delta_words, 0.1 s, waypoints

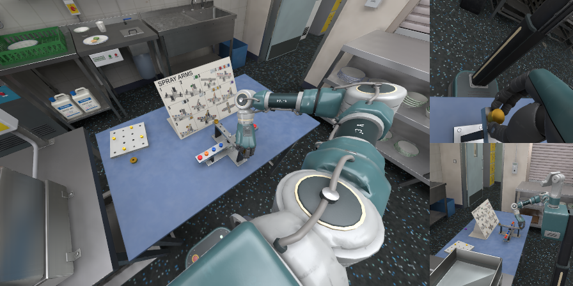R 135 534 335, 0 100 0, 4 0 -100, 16, tips 16 31 124, 24 62 126, 6 62 125, -10 42 56, -22 42 51. Base. Head -35 54. Camera 648, 0 81 58, 100 0 0

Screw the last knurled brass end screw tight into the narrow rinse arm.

R up 1 cw 16 close 14t501512497i499493498m500493497r500500500l500500500 B501500501 E503499
